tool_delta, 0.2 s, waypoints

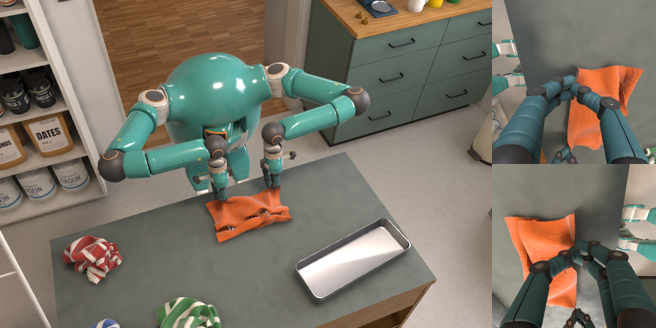R -92 1186 875, 3 100 -8, -33 9 94, 0, tips 0 1 144, 12 9 145, -12 3 147. L 84 1186 929, 3 100 -9, 32 -10 -94, 0, tips 0 2 145, 12 -5 147, -12 -9 145. Base. Camera 2101, -1 76 66, 100 1 0

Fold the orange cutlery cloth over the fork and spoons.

R500519512500500500500t500514492i500493497m500485493 L501482512500500500500t500484491i500516492m500509496 B500500500
